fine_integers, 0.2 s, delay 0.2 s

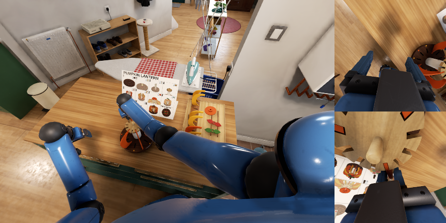R 670 54 994, 25 4 -97, -15 99 0, 22. L 536 313 1089, 37 8 -93, 21 -98 0, 94. Base. Camera 101 -22 1740, 58 -18 -80, -30 -95 0
67034,5409,99359,-2214,28766,293,2175,53640,31296,108890,-30312,-3147,-5878,9400,0,0,0

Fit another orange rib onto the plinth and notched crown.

66277,4129,104512,-924,28839,415,2175,53645,31299,108876,-30311,-3147,-5876,9400,-7,-5,0
